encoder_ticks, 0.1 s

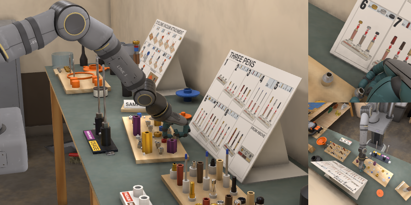R joints -11 63 6 77 34 -2 -11, 628 187 794, 3 32 -95, 100 -10 0, 9, tips 15 24 90, 15 54 91, 5 37 62. Torso joints 577. Base. Camera 144 -1222 1339, 27 92 -28, 96 -29 -1
1920,2770,2112,2928,2439,2024,1924,9,15,24,90,15,54,91,5,37,62,577,0,0,2048

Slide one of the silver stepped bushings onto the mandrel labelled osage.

1920,2770,2112,2928,2440,2024,1924,6,15,26,90,15,49,91,5,37,62,577,0,0,2048
